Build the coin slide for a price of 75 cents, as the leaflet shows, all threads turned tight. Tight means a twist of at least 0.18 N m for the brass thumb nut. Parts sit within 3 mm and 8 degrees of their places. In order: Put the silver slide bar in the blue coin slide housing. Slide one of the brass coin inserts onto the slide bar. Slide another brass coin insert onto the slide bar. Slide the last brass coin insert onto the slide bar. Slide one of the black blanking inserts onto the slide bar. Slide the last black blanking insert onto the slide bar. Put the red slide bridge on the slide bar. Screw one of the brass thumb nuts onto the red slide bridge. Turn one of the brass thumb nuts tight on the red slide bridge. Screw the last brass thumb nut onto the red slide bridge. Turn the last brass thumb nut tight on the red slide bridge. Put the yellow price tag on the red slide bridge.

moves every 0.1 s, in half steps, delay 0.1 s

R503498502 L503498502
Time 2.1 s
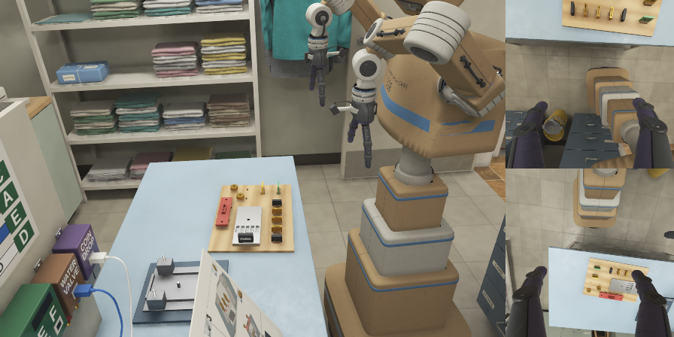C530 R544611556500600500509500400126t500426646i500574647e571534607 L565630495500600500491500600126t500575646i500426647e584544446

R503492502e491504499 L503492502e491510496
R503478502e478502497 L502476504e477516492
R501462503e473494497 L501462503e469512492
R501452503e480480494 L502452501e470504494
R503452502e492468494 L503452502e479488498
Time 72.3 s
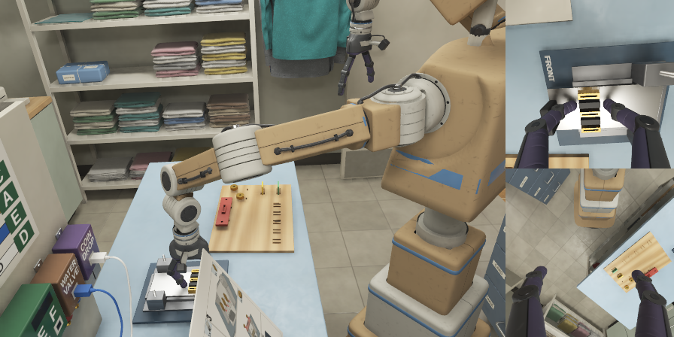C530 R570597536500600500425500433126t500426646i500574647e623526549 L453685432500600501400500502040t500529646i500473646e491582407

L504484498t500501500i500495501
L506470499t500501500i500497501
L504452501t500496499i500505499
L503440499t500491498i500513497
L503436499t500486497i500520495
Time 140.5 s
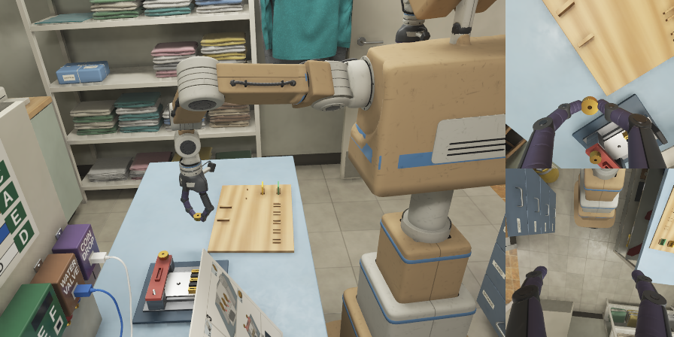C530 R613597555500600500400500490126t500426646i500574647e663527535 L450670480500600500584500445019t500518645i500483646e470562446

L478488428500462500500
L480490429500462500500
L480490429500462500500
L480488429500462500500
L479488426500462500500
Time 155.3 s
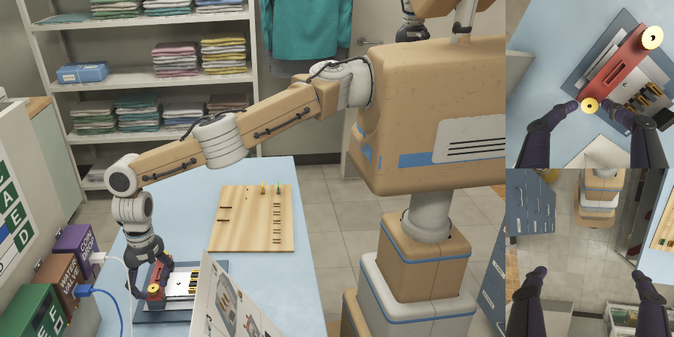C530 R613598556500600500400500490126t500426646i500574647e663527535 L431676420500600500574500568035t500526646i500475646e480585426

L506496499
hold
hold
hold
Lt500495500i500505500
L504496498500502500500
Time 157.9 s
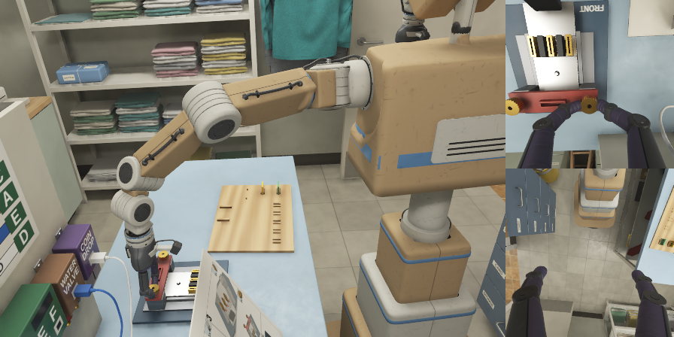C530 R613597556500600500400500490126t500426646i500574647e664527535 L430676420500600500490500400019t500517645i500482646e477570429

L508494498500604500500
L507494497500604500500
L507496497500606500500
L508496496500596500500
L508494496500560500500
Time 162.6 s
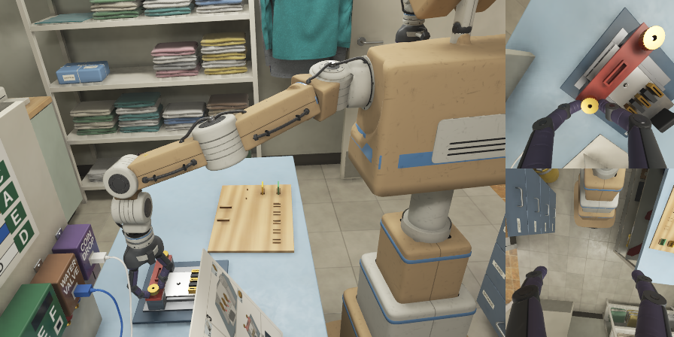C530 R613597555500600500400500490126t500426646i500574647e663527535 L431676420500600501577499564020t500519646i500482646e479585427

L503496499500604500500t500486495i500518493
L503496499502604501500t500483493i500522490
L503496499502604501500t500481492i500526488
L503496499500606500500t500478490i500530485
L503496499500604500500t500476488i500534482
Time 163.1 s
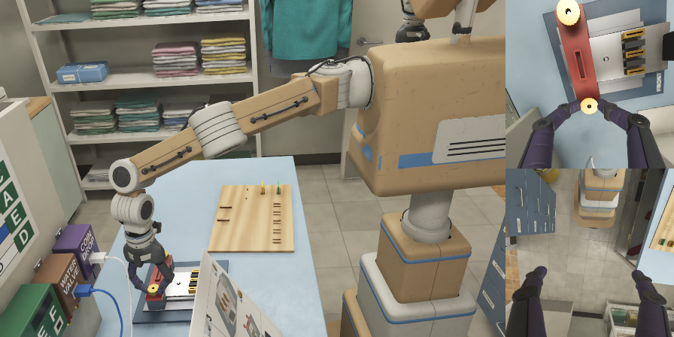C530 R613597555500600500400500490126t500426646i500574647e663527535 L430676420500600500597500475019t500517646i500482646e479578426

L504496501500606500500t500473486i500537479
L504496501502606501500
L504496501502604501500t500474487
L504496501500606500500
L504496501500606500500
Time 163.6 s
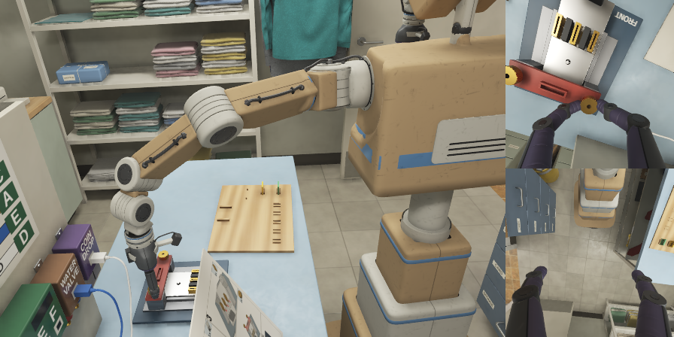C530 R613597555500600500400500490126t500426646i500574647e663527535 L430676420500600500532500405019t500517645i500482646e477572428

L504496501500604500500
L506496499500606500500
L506496499502606501500
L506496499502604501500
L506496499500608500500
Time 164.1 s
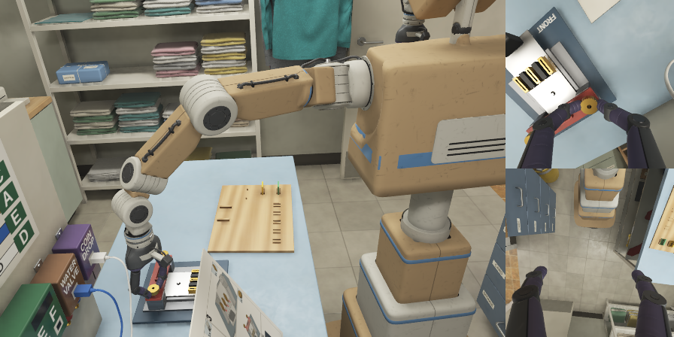C530 R613598556500600500400500490126t500426646i500574647e664527535 L430676420500600500438500421019t500517645i500482646e475568433

L506496499499600502500
L507496497500562500500
hold
L505496496500502500500
hold
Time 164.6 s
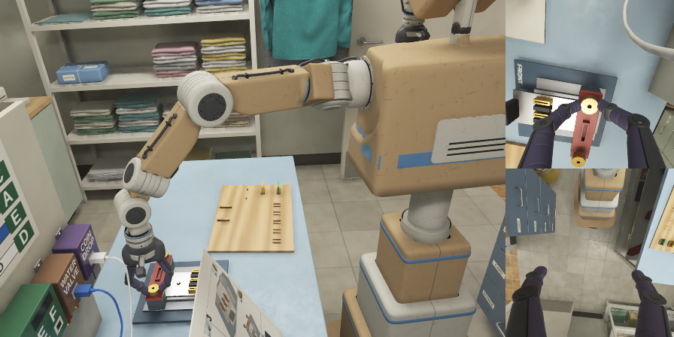C530 R613598556500600500400500490126t500426646i500574647e664527535 L430676420500600500402501479019t500517645i500482646e473567437

Lt500480491i500528486
Lt500493498i500510497
L505496496500494500500t500501500i500499500
L505496496500490500500t500503500i500497500
L504496498500482500500t500504499i500495500
L501496498499462502500t500505499i500493500
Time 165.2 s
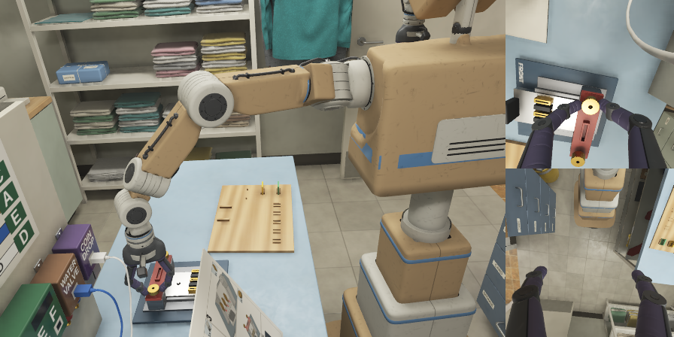C530 R613598556500600500400500490126t500426646i500574647e664527535 L431676420501600500403501475024t500521646i500481646e473566436

L501496498499442502500t500505500
L503496499500420500500
L501496498500404500500t500501500
L501496498500396500500
L503496499500398500500
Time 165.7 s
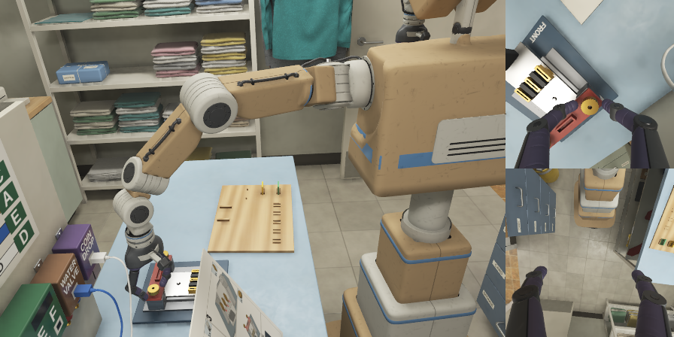C530 R613598555500600500400500490126t500426646i500574647e663527535 L431676420500600500441500419036t500526646i500474646e475567433

L503498499500396500500
L503498499500396500500
L503496499500398500500t500500501
L502496497500396500500
L503496499501398498500
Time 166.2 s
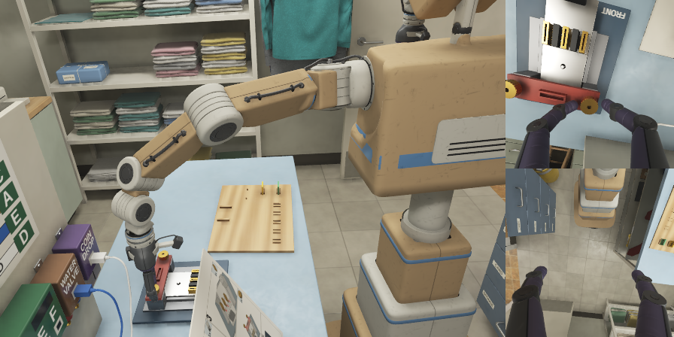C530 R613598555500600500400500490126t500426646i500574647e663527535 L431676420500600500535500406036t500526646i500474646e477572428

L503496499501396498500
L504496498500398500500
L503498499500396500500
L503498499500396500500
L503496499500398500500
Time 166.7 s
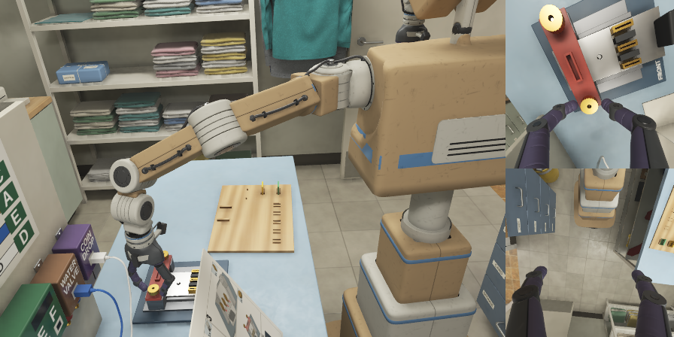C530 R613597555500600500400500490126t500426646i500574647e663527535 L430676420500600501595500468035t500526646i500474646e479578426

L504496501500398500500
L504496501500396500500
L503496499500398500500
L504496498500402500500
L504498498500442500500
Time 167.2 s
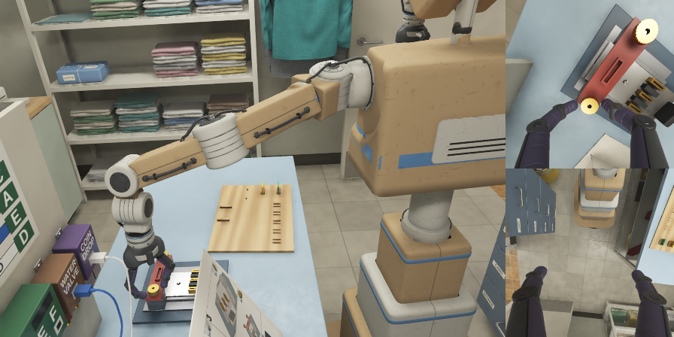C530 R613598555500600500400500490126t500426646i500574647e663527535 L430676420500600500574500567035t500526646i500474646e480584426

L503498499500478500500
hold
hold
L506496499500502500500t500494500i500504501
hold
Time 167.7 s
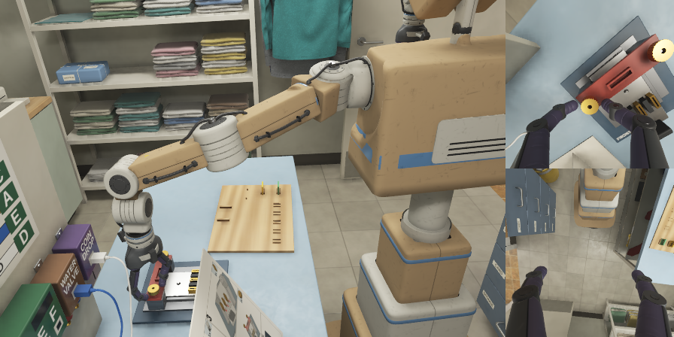C530 R613598556500600500400500490126t500426646i500574647e663527535 L430676420500600500561500579035t500526646i500474646e480586426

L504496498500504500500t500494499i500504500
L503496499500506500500t500494500i500506500
L503496499500510500500t500497500i500506500
L504496498500516500500t500499500
L504496498500530500500t500494497i500508497
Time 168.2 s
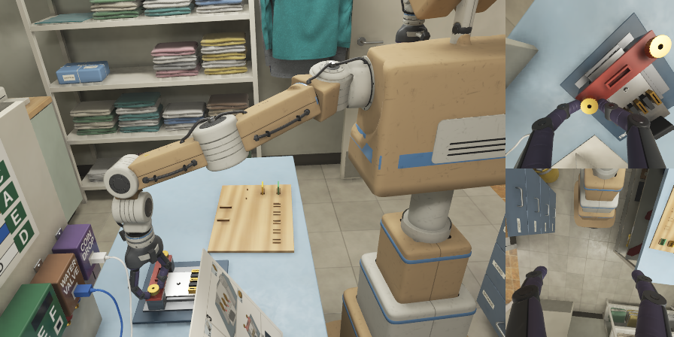C530 R613598556500600500400500490126t500426646i500574647e663527535 L431676420500600500566500575023t500519647i500480647e479586426

L503498499500550500500t500483493i500522490
L503498499502574501500t500473487i500535481
L503496499502594501500t500472485i500537478
L504496501500604500500t500472486i500537479
L503494499500606500500
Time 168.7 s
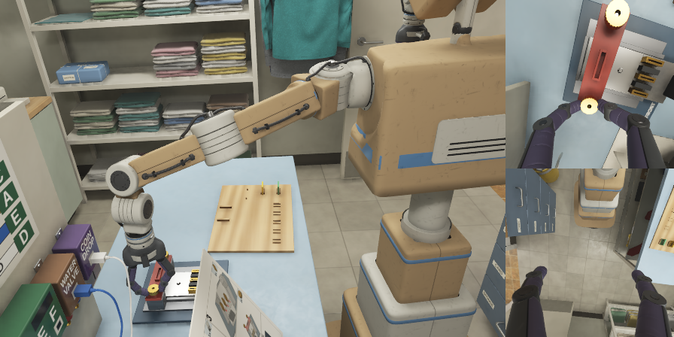C530 R613598555500600500400500490126t500426646i500574647e663527535 L431676420500600500598500521019t500517645i500482646e479583426

L503494499500606500500i500538478
L504496501500604500500
L504494501502604501500
L504494501502604501500
L504496501500602500500
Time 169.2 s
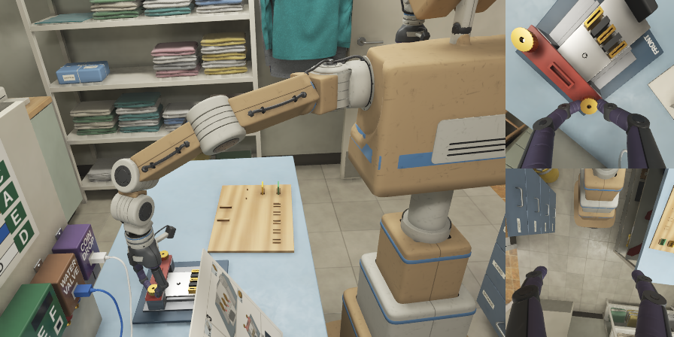C530 R613597555500600500400500490126t500426646i500574647e663527535 L430676420500600500571500429019t500517645i500482646e478576426

L504494501500604500500
L504494501500604500500
L506496499500606500500
L506494499500604500500
L506494499500604500500
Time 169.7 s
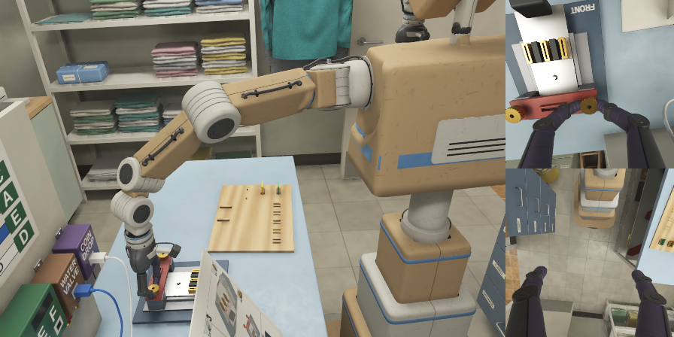C530 R613597556500600500400500490126t500426646i500574647e664527535 L430677420500600500479500402018t500517645i500482646e476571430

L506496499500602500500
L506494499500604500500
L507494497500604500500
L507496497502598501500
L507494497502560501500
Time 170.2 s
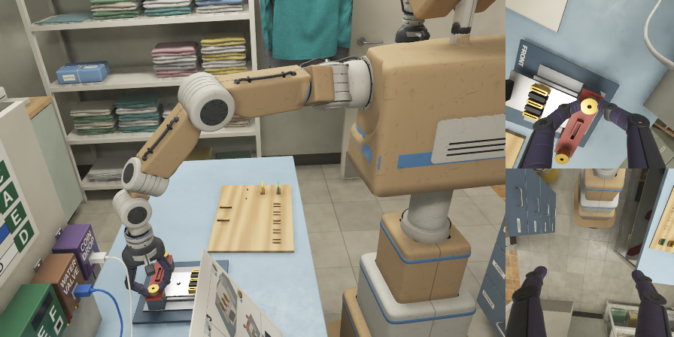C530 R613598556500600500400500490126t500426646i500574647e664527535 L430677420500600500407501462019t500517646i500482646e474567435

hold
hold
hold
Lt500485494i500520491
L505494496497496501500t500499500i500501500
L505496496497490501500t500502500i500498500
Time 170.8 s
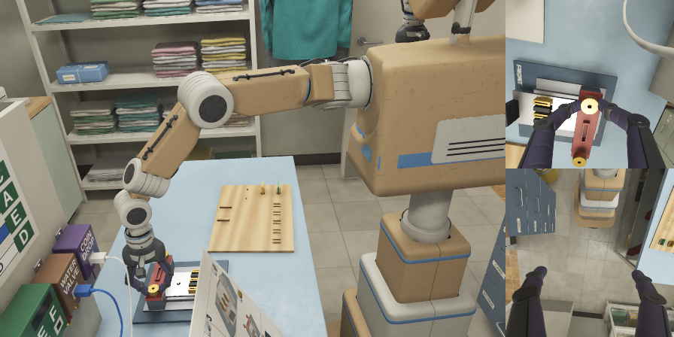C530 R613597556500600500400500490126t500426646i500574647e664527535 L430676420500600501402500479019t500518646i500483646e473567436

L505496496500482500500t500503500i500496500
L502496497500464500500t500505499i500493500
L501496498500440500500t500505499
L501496498500418500500t500505499
L501496498500402500500t500502500
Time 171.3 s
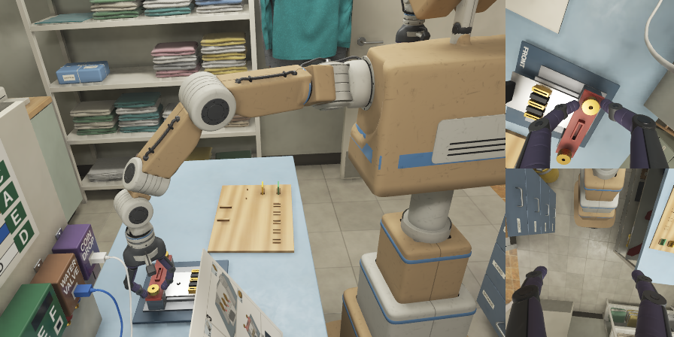C530 R613597555500600500400500490126t500426646i500574647e663527535 L431676420500600500415500448033t500525646i500476646e474567434

L502496501500394500500
L503496499500394500500
L504496498500394500500
L502496497500394500500
L503498499500396500500
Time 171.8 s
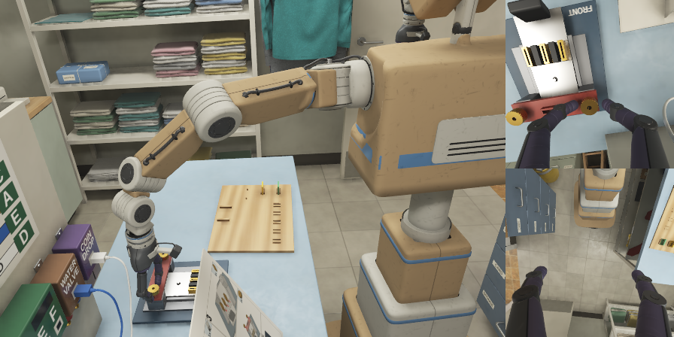C530 R613598555500600500400500490126t500426646i500574647e663527535 L431676420500600501497501400035t500527646i500475646e477570429

L503498499500396500500
L503496499500396500500
L503496499500394500500
L503496499501396498500
L503496499501396498500
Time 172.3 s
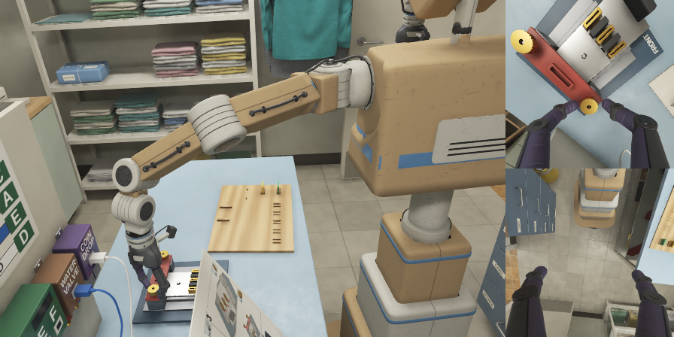C530 R613598555500600500400500490126t500426646i500574647e663527535 L431676420500600500582501443035t500527646i500475646e479576426

L503496499500396500500
L504498498498394499500
L504498498500394500500
L503496499500396500500
L503496499500396500500
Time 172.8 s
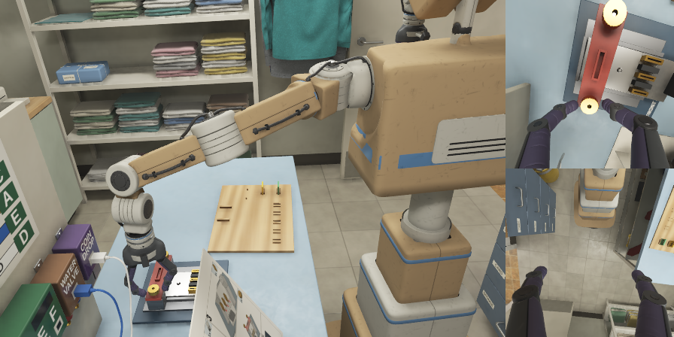C530 R613598556500600500400500490126t500426646i500574647e663527535 L431676420500600500593500537035t500527646i500475646e479583426

L504496501500402500500
L506496499500440500500
hold
hold
hold
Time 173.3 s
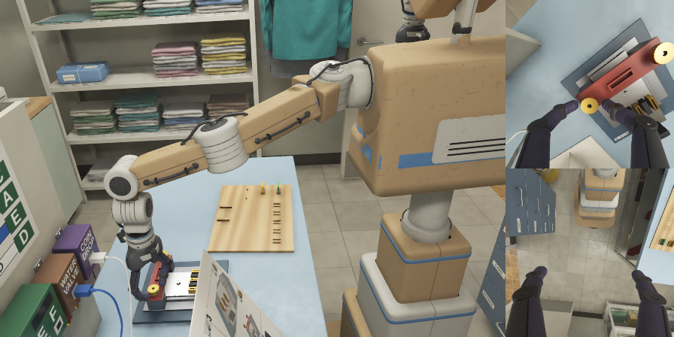C530 R613598555500600500400500490126t500426646i500574647e663527535 L431676420500600500558500582035t500527646i500475646e480587426

Lt500496500i500505500
L506496499500502500500
L506496499500504500500t500496500
L504496498500506500500t500496500i500505500
L504498498500508500500t500496500i500505500
L503498499500514500500t500496500i500505500
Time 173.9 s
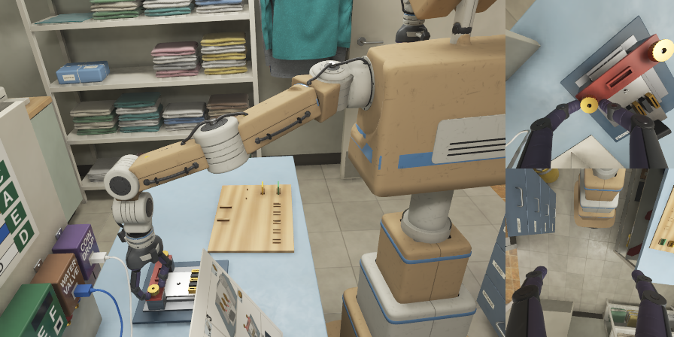C530 R613598555500600500400500490126t500426646i500574647e663527535 L431676420500600500560500580026t500522646i500479647e480586426

L504496501500532500500t500498500i500499500
L504496501500550500500t500492497i500513495
L503496499502574501500t500484493i500527488
L503496499502596501500t500484493i500528487
L504496501500604500500t500488495i500522491
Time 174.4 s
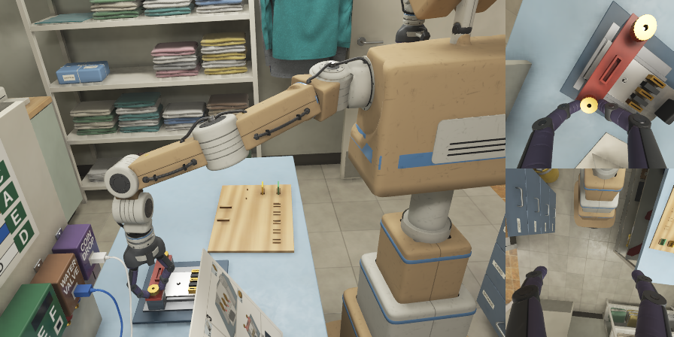C530 R613598555500600500400500490126t500426646i500574647e663527535 L431676420500600500586500551020t500518645i500482646e480585426

L504496501500604500500t500485494i500525489
L504496501500604500500t500483493i500529486
L506496502500604500500t500480491i500533483
L506496502500606500500t500478489i500536480
L507496500500608500500t500476488i500539477
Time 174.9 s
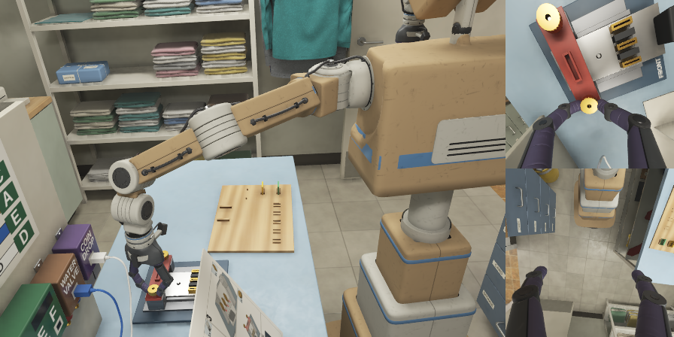C530 R613597555500600500400500490126t500426646i500574647e663527535 L430677420500600500590500457019t500517645i500482646e479579426

L507496500500606500500
L507494500501604498500
L507494500501604498500
L507496500500606500500
L508496498500608500500
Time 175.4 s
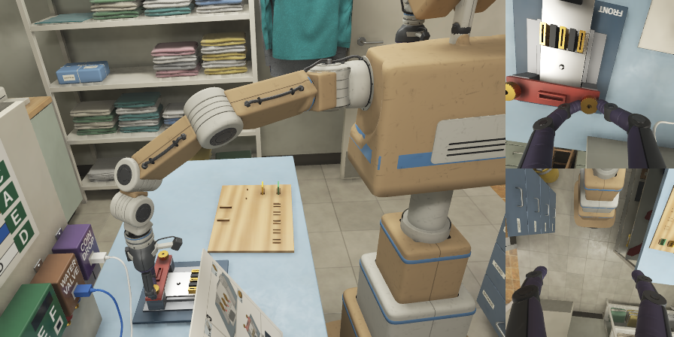C530 R613598555500600500400500490126t500426646i500574647e664527535 L430677420500600500512500401019t500517645i500482646e477573428

L508494498500606500500
L508494498500606500500
L509496497500602500500
L508496496500604500500
L508494496500598500500
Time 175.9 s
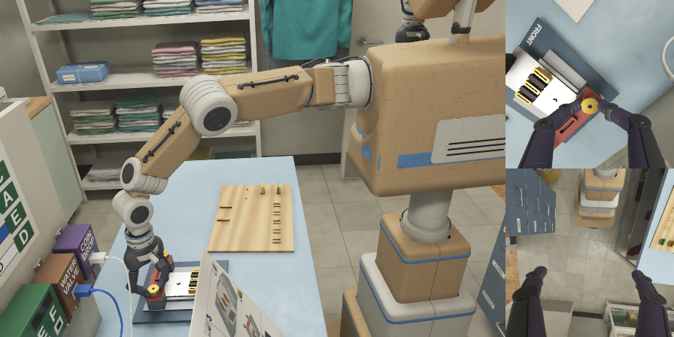C530 R613598556500600500400500490126t500426646i500574647e664527535 L430677420500600501423500437019t500518645i500483646e475568432

L506494494499562502500
L506496494
L506496494500502500500t500474487i500536478
hold
hold
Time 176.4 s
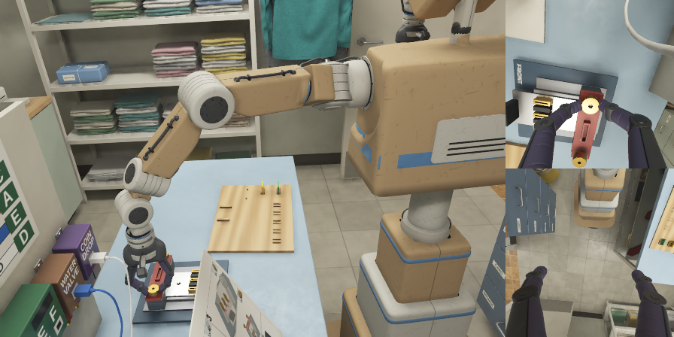C530 R613597556500600500400500490126t500426646i500574647e664527535 L431677420500600501402500479019t500519645i500484646e474567435

Lt500480491i500528486
L506494494498496499500t500493498i500510497
L504494493498490499500t500501500i500499500
L503496495499482502500t500503500i500497500
L503496495499462502500t500504500i500495500
L502496497500442500500t500505500i500492500
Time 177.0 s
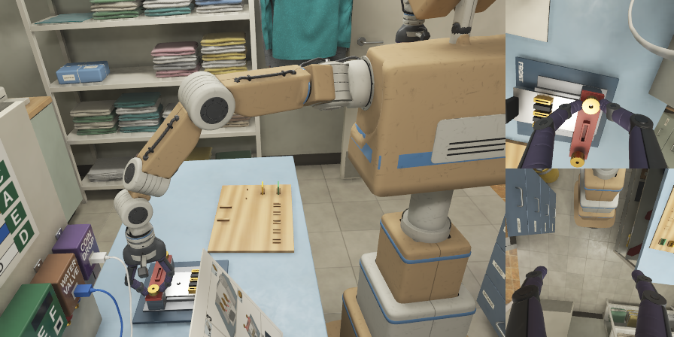C530 R613598556500600500400500490126t500426646i500574647e664527535 L431677420500600500404500473023t500522646i500482646e474567435

L500496500500418500500t500505500
L502496501500402500500t500502500
L503496499500396500500
L503496499500396500500t500499500
L501496498500394500500
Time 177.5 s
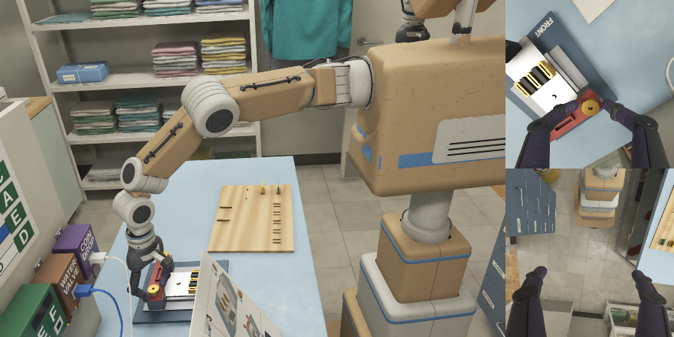C530 R613598556500600500400500490126t500426646i500574647e663527535 L431676420500600500450500413036t500527646i500475646e476569431

L503498499500394500500
L504498498500394500500
L503496499500394500500
L503496499500394500500
L503496499500396500500
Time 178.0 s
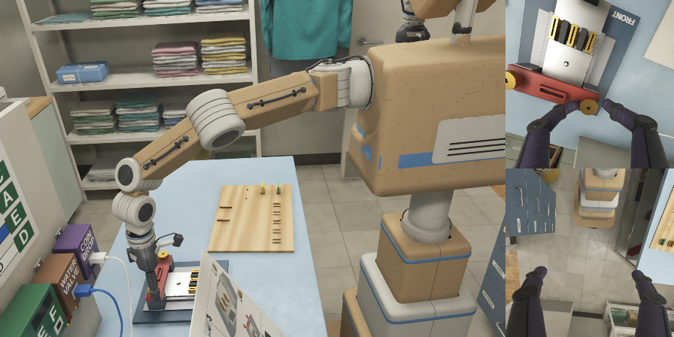C530 R613598555500600500400500490126t500426646i500574647e663527535 L431676420500600500547500412036t500526646i500475646e478574427

L503496499501396498500
L504496498501394498500
L503498499500394500500
L503498499500394500500
L503496499500392500500
